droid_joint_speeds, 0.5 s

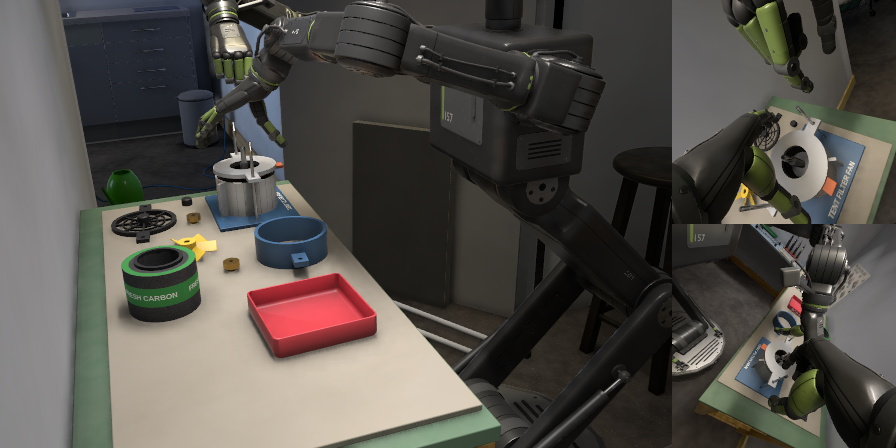R joints 95 59 -68 86 124 -96 -54, 445 -273 212, 0 2 -100, -2 100 2, 29, tips 15 17 125, 15 77 125, 6 44 74, -10 41 66, -22 39 60. L joints 110 1 -99 87 79 -62 62, 472 -155 136, 0 0 -100, -85 53 0, 96, tips 15 29 113, 21 -122 113, 4 -123 114, -13 -124 111, -28 -117 93. Torso joints 335. Base. Camera 672 1103 486, -26 -89 -38, -95 30 -4

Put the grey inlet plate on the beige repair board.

[0.00, 0.00, 0.00, 0.00, 0.00, 0.00, 0.00, 0.71, 0.000, 0.000, 0.000, 0.000, 0.000, 0.000, 0.000, 0.000, 0.000, 0.000, 0.000, 0.000, 0.000, 0.000, 0.000, -0.02, -0.03, -0.02, -0.03, -0.02, -0.01, 0.03, 0.00, 0.000, 0.000, 0.000, 0.000, 0.000, 0.000, 0.000, 0.000, 0.000, 0.000, 0.000, 0.000, 0.000, 0.000, 0.000, 0.000, 0.000, 0.000, 0.000]
